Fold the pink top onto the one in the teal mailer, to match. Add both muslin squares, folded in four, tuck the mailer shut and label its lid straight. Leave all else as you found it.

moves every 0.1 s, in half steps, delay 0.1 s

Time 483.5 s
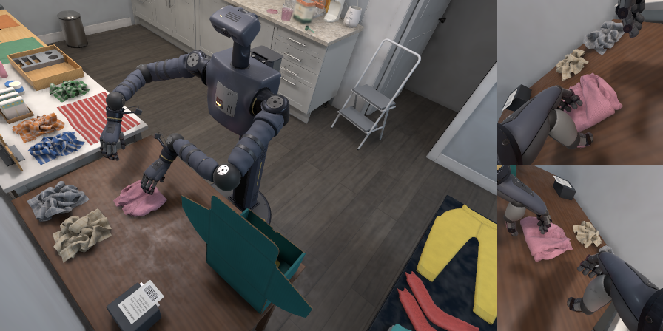C545 R380734490505600499487499401057t515511624i521583625m504583625r488583621l472585609e387696593 L422751462494600498567505574060t515491624i521416625m504416625r487415621l472413609e499691425

L500524500
L501526502499500503500
L501524502
L501522502
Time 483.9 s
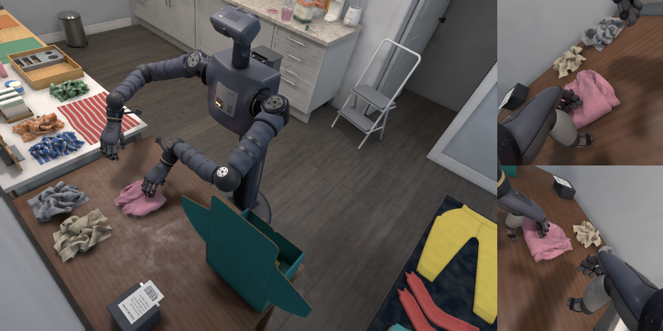C545 R380735490505600499487499401057t515511624i521583625m504583625r488583621l472585609e387696593 L422757462493600497567507574060t515491624i521416625m504416625r487415621l472413609e499694427

L500514500
hold
L502502499
hold
hold
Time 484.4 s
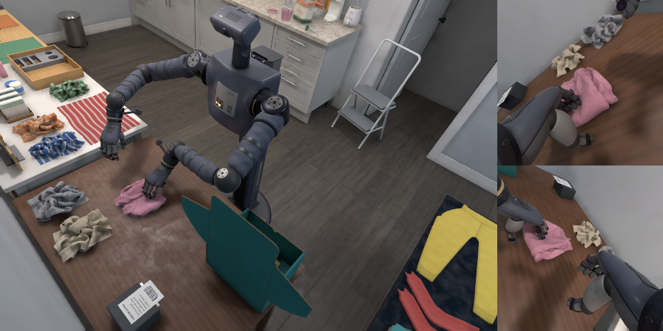C545 R380734490505600499487499401057t515511624i521583625m504583625r488583621l472585609e387696593 L422759462493600497567507574060t515491624i521416625m504416625r487415621l472413609e499695427

L500504500m500499500
L500508500
L500510500r500499501
L500512500i500499501
hold
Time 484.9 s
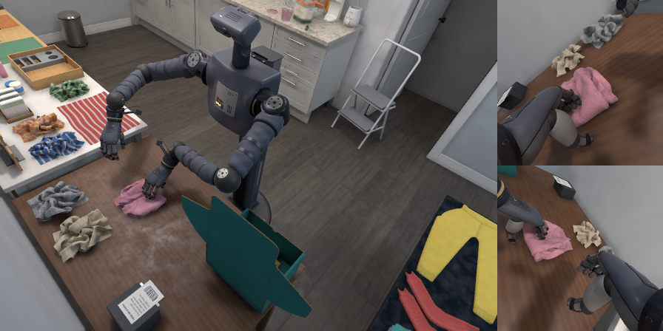C545 R380734490505600499487499401057t515511624i521583625m504583625r488583621l472585609e387696593 L422760462492600497567508574060t515491624i521416625m504416625r487415622l472413609e499695427

hold
Lt501500500
Li500500499
Lr500501500
hold
Lt501498500i500502500m500502500r500502500l500502500
L499510498t501495500i500506500m500505500r500505500l500505500
hold
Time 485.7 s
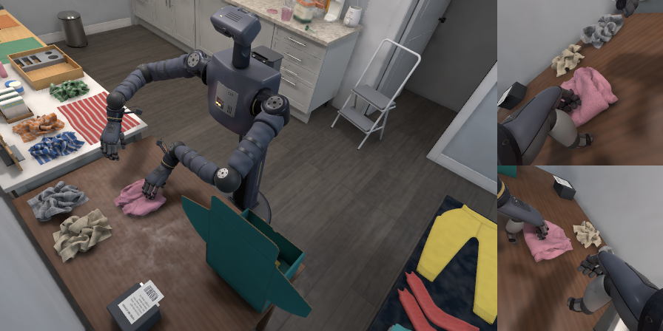C545 R380734490505600499487499401057t515511624i521583625m504583625r488583621l472585609e387696593 L421760462492600497567507574060t514491624i521416625m504416625r488415622l473414609e499695427

Li500505500m500505500r500505500l500504500
Lt500495500i500505500m500505500r500505500l500504500
Lt500495500i500505500r500505500l500504500
Lt500495500i500505500m500504500r500505500l500504500
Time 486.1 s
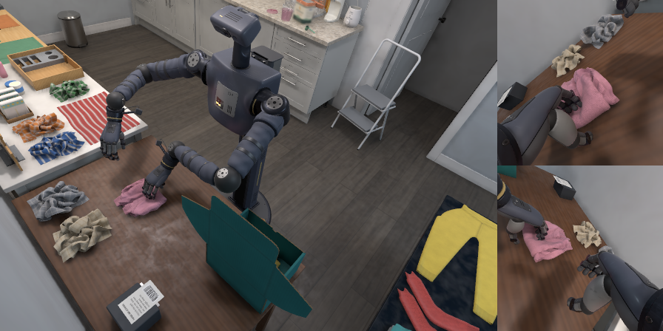C545 R380734490505600499487499401057t515511624i521583625m504583625r488583621l472585609e387696593 L421760461492600497567508574050t515487624i521422625m504422625r488420622l472421609e499695427

Lt500495500i500505500m500504500r500505500l500504500
Lt500495500i500505500m500504500r500505500l500504500
Lt500495500i500505500m500504500r500505500l500504500
Lt500495500i500505500m500504501r500505500l500504500
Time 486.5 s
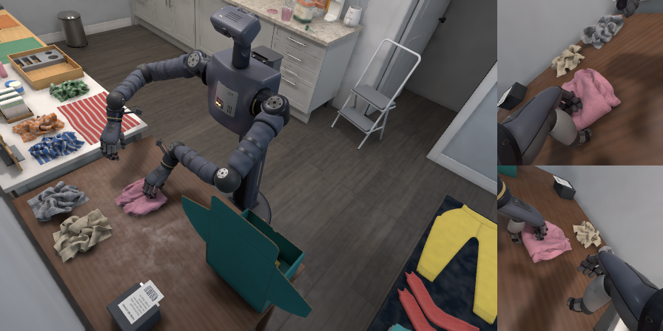C545 R380734490505600499487499401057t515511624i521583625m504583625r488583621l472585609e387696593 L421760461492600497567508574043t515484624i521426625m504425625r488424622l472425609e499695427

Lt500495500i500505500m500504501r500505500l500505500
Lt500496500i500506500m500504501r500505500l500505500
Lt500496500i500506500m500505500r500505500l500505500
Lt500496500i500506500m500505500r500505500l500505500
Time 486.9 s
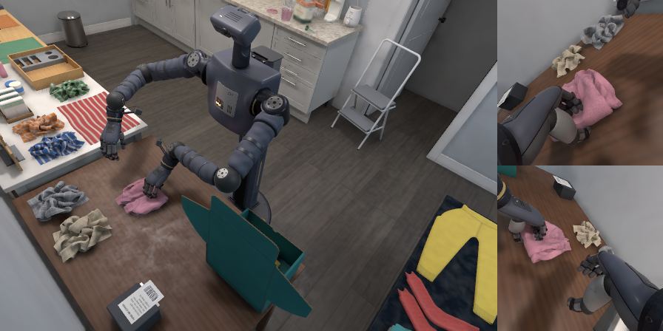C545 R380734490505600499487499401057t515511624i521583625m504583625r488583621l472585609e387696593 L421760461492600496567508574033t515478624i521431626m504430625r488429622l472432609e499695427

L504512503t500495500i500507499m500505500r500505500l500505500
Lt500495500i500507499m500505500r500505500l500506500
Lt500495500i500507499m500505500r500505500l500506500
Lt500495500i500506500r500505500l500506500
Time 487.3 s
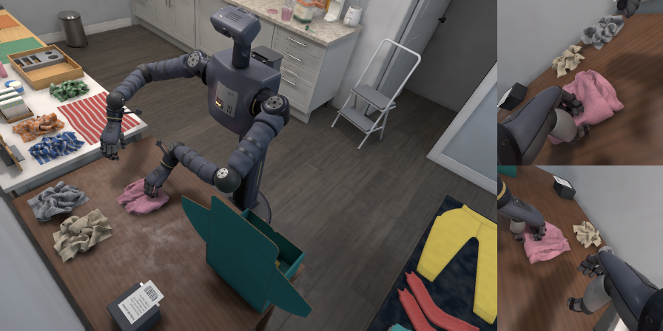C545 R380734490505600499487499401057t515511624i521583625m504583625r488583621l472585609e387696593 L421760461492600496567508574022t515473625i521436626m504435625r488435622l472439609e499695427

Lt500495500i500506500m500504501r500505500l500506500
Lt500495500i500506500m500504501r500505500l500506500
Lt500494499i500508499m500504500r500505500l501506500
Lt500494500i500509499m500505500r500505500l501506500
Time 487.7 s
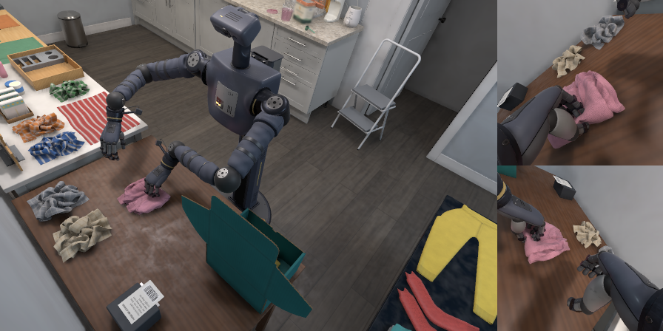C545 R380734490505600499487499401057t515511624i521583625m504583625r488583621l472585609e387696593 L421759461492600496567508574015t515469625i521439626m504439625r488439622l472445610e499695427

Lt500494500i500506499m500505500r500505500l500505499
L504512503t500494500i500502499r500505500
Lt500493499m500505500r500505500
Lt500492499r500505500
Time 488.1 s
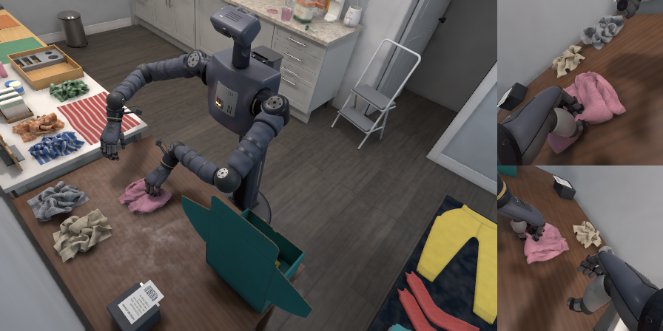C545 R380734490505600499487499401057t515511624i521583625m504583625r488583621l472585609e387696593 L421759461492600496567508574006t515464625i521443626m504444625r488445622l472451609e499695427

Lt500492499m500499500r500505500
Lt500492499m500499500r500505500
Lt502485495i499509497m500504499r500503500l500498501
Lt504470486i499517493m501509497r500504498
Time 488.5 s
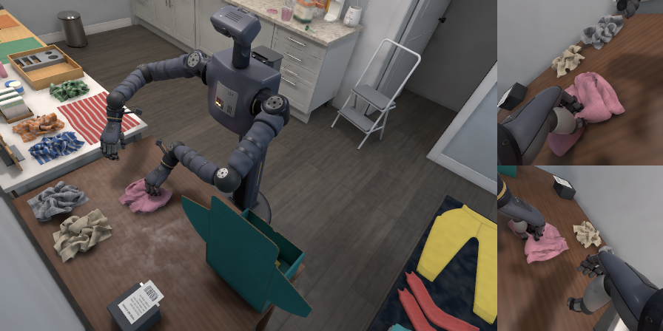C545 R380734490505600499487499401057t515511624i521583625m504583625r488583621l472585609e387696593 L421759461492600496567508574002t515460625i521442626m504444625r488450622l472450609e499695427

L503512501t506459474i498525488m501513494r501506497
Lt506459474
Lt506461475
L503510501
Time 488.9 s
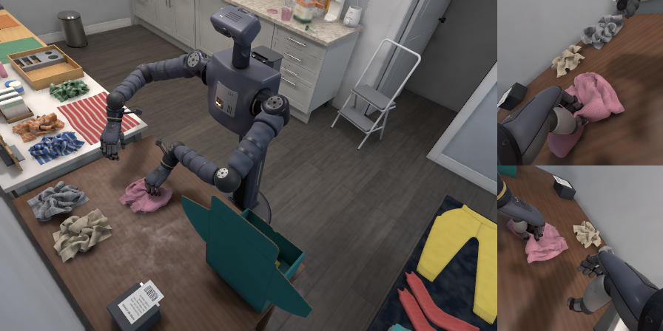C545 R380734490505600499487499401057t515511624i521583625m504583625r488583621l472585609e387696593 L421759461492600497567508574000t515457624i522443626m504446624r488454620l472449610e499695427

L502512499i497525488
hold
L502510499
L501512497
hold
L501512497
L498512496
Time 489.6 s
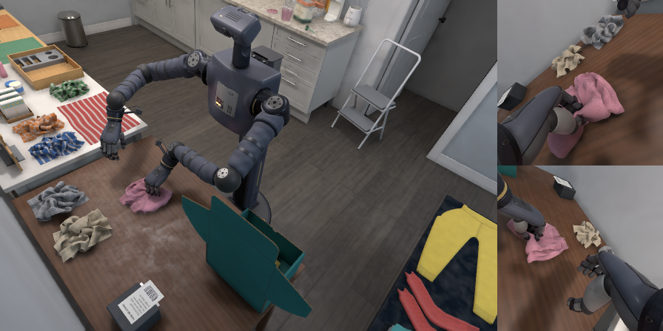C545 R380734490505600499487499401057t515511624i521583625m504583625r488583621l472585609e387696593 L421759461492600497567508574000t515457624i522443626m504446624r488454620l472449610e499695427

hold
L498510496
hold
L497510495
hold
